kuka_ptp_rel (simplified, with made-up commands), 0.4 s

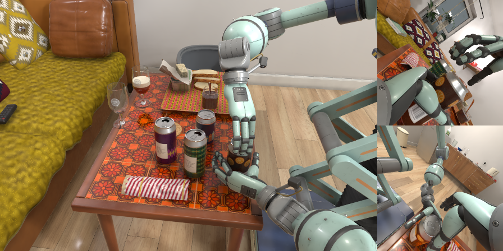R joints 65 25 -76 102 86 -65 -34, 432 40 175, 1 -2 -100, -23 97 -2, 94, tips 15 -7 125, 21 101 125, 4 102 125, -13 101 122. L joints 24 42 -78 96 70 32 59, 434 22 86, 13 -99 1, -99 -13 0, 96, tips 15 10 124, 21 -101 126, 4 -104 125, -12 -105 122. Torso joints 174. Camera 508 632 641, 8 -80 -60, -99 -11 1

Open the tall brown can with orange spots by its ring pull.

R: PTP_REL {A1 -9.84, A2 -0.61, A3 7.83, A4 12.74, A5 -34.02, A6 -8.00, A7 47.35}
R: GRIP(93.8)
L: PTP_REL {A1 -0.01, A2 0.02, A3 0.05, A4 0.07, A5 0.06, A6 -0.06, A7 -0.06}
